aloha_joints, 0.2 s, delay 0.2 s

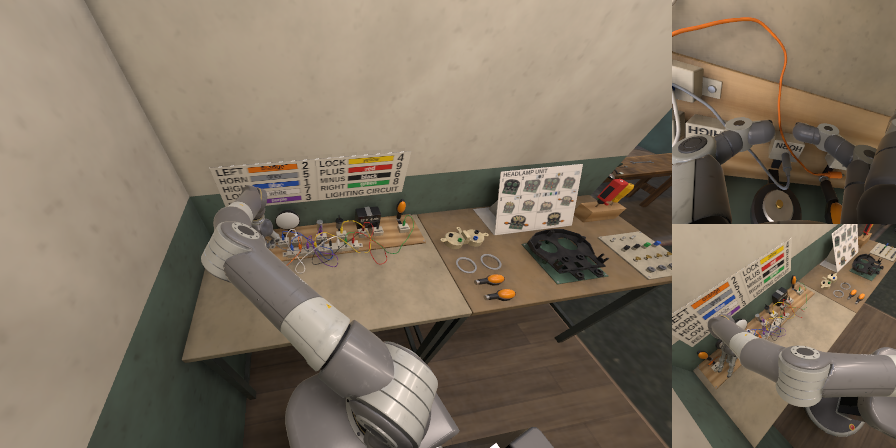R joints -33 74 -49 64 -98 -75 92, 759 136 56, 3 10 -99, 0 99 10, 19, tips 0 -22 158, 30 124 158, 0 20 160, -30 125 157. Torso joints 868. Base. Camera 15 123 889, 64 -29 -71, -41 -91 0
[-0.574, 1.288, -0.855, 1.120, -1.715, -1.312, 1.604, 0.12, 0.000, -0.022, 0.158, 0.030, 0.124, 0.158, 0.000, 0.020, 0.160, -0.030, 0.125, 0.157, 0.868, 0.000, 0.000, 0.000]

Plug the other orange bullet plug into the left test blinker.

[-0.552, 1.317, -0.841, 1.088, -1.715, -1.331, 1.621, 0.11, 0.000, -0.022, 0.158, 0.030, 0.125, 0.157, 0.000, 0.019, 0.160, -0.030, 0.125, 0.157, 0.868, 0.000, 0.000, 0.000]
